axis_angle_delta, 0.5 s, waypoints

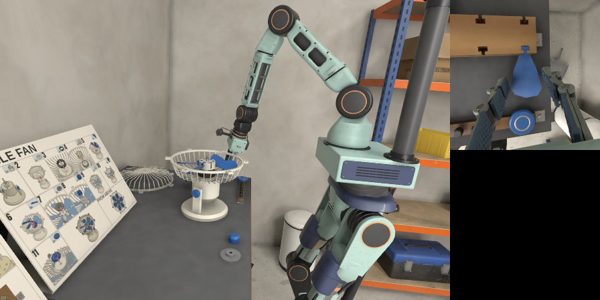R 446 -211 45, 25 -20 -95, 21 -94 25, 59. Base. Camera 369 941 449, 7 -96 -26, -99 -10 7

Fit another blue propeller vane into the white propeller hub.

position: 0.0 0.0 -0.9; rotation: 0.13 -0.19 0.97 0.3
base: 0.0 0.0 0.0
